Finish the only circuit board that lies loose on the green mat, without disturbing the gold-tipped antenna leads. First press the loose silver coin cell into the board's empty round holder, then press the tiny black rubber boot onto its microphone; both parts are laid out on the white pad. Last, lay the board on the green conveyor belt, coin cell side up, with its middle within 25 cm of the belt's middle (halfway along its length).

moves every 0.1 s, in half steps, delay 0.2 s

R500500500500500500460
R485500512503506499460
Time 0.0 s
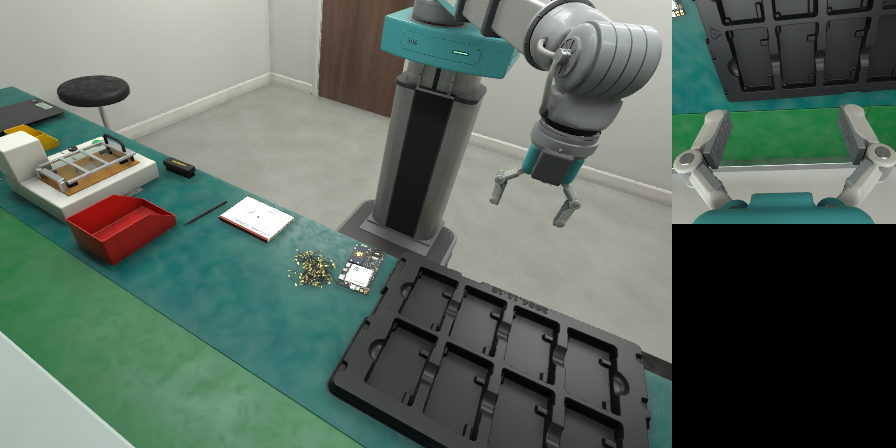C540 R566572345500600499586500449070e568524370

R462500530508516495460
R436498549511528490463
R416498565514536490500
R409496572515540488500
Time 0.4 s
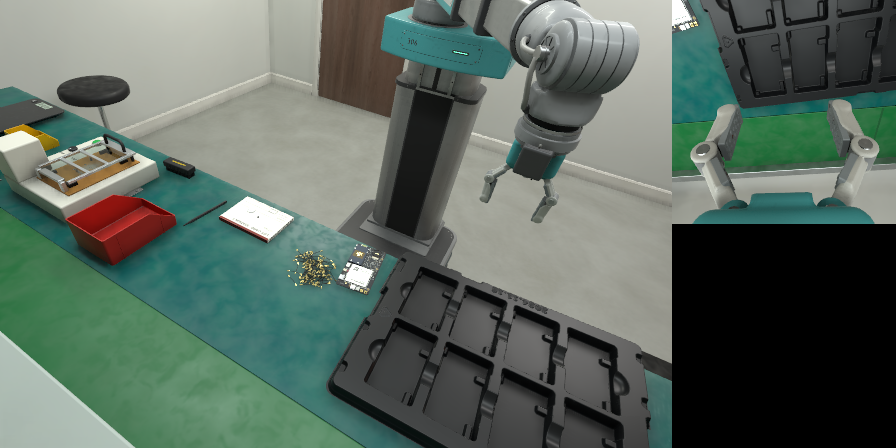C540 R561572349502600503581500442053e564524371

R405494575514540485500
R403494574512540484500
R403492574512540484500
R403490574511542483500
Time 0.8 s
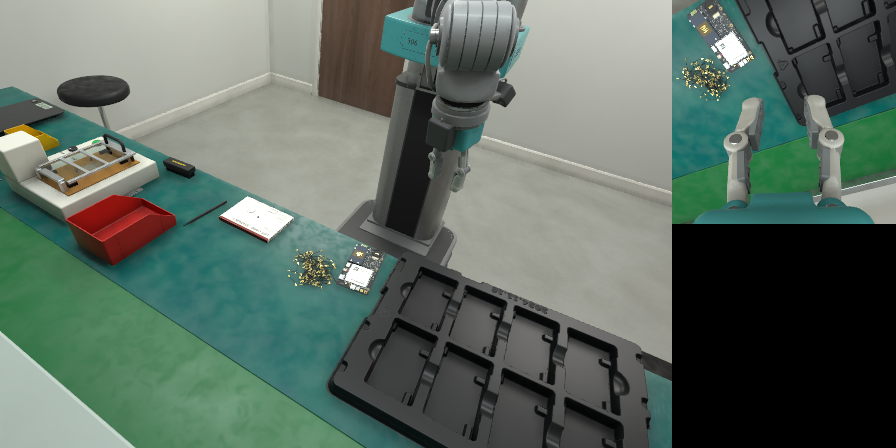C540 R541572365515598511561500421028e543524382

R403490574509542482500
R403488574507540481500
R403486574507540481500
R403486574506540480500
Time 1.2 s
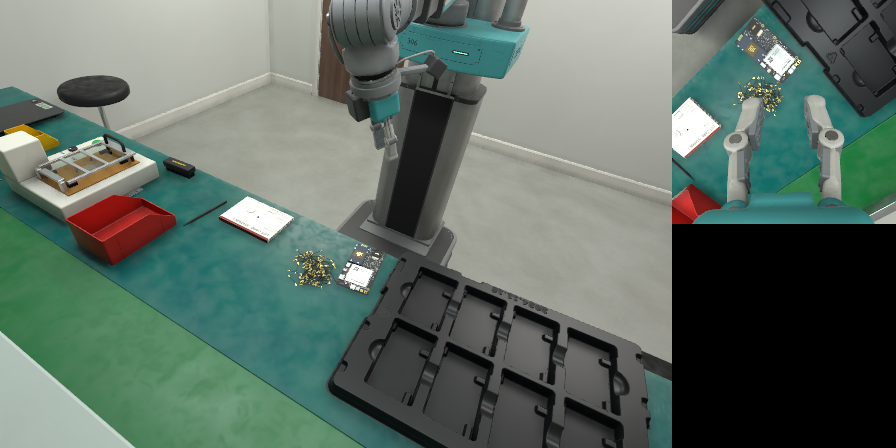C540 R520570381532594510533499406028e518524396

R402486575503540481500
R402484575503540481500
R402484575500540481500
R402482575498540480500
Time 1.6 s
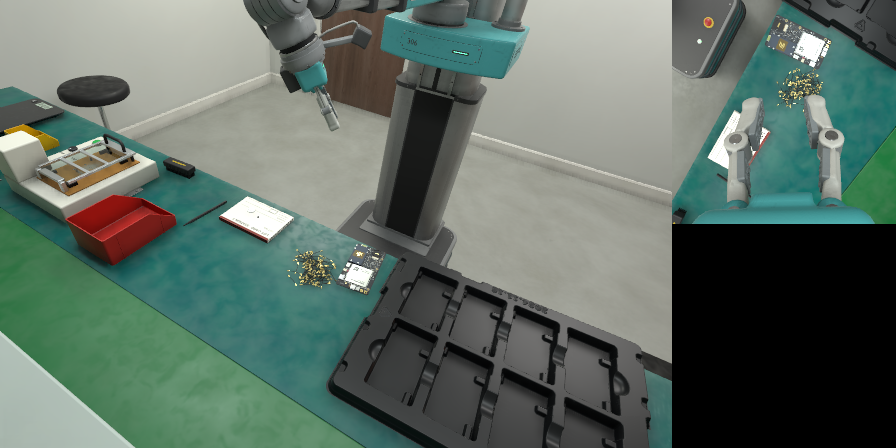C540 R498566397548588501503499400028e493524414

R404480576498540480500
R405480575496540481500
R404480576495540482500
R414480568494536484500
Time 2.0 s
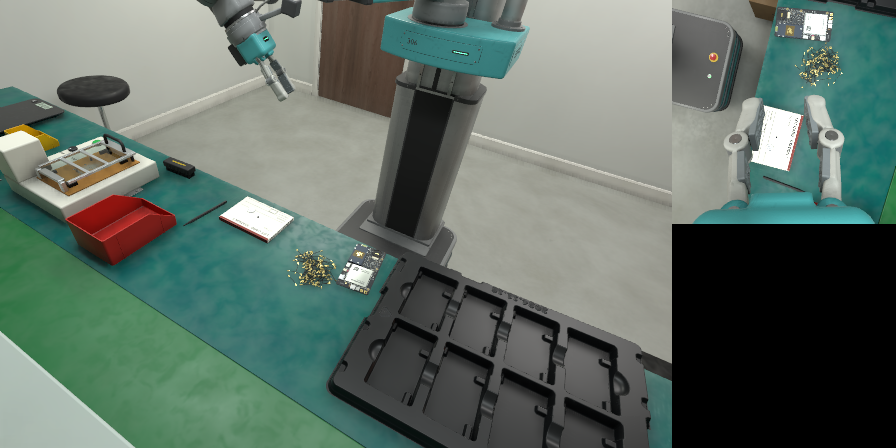C540 R477562414558579483472500404028e470524435

R430484555494528487500
R449488539495520492500
R466492528496514495500
R481494514498508496500
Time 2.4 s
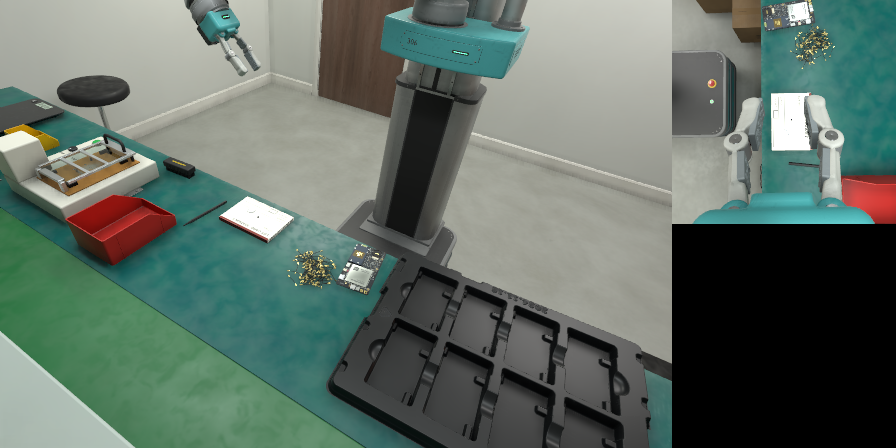C540 R460558428560571464449500414028e453524456

R492498505
hold
hold
hold
